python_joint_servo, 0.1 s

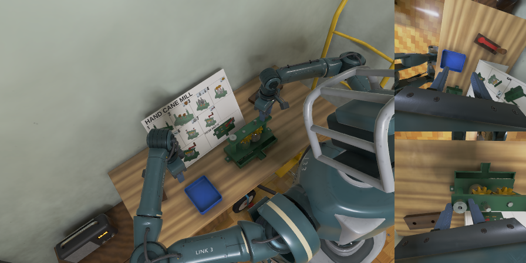R joints 83 36 -81 106 86 -96 -125, 437 -124 153, 0 0 -100, -24 97 0, 38. L joints 109 70 -93 111 -78 102 -46, 399 330 256, 0 0 -100, 100 3 0, 52. Torso joints 384. Base. Camera -23 404 1053, 53 -23 -82, -57 -81 -14
right.servo_j([1.451, 0.626, -1.417, 1.843, 1.498, -1.680, -2.178])
right.gripper.move(0.038)
left.servo_j([1.909, 1.215, -1.627, 1.938, -1.364, 1.777, -0.801])
left.gripper.move(0.052)
torso.move(0.384)
base.move(0.000, 0.000, 0.000)

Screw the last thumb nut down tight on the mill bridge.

right.servo_j([1.456, 0.628, -1.430, 1.844, 1.499, -1.669, -2.675])
left.servo_j([1.906, 1.216, -1.629, 1.940, -1.367, 1.772, -0.801])
torso.move(0.386)
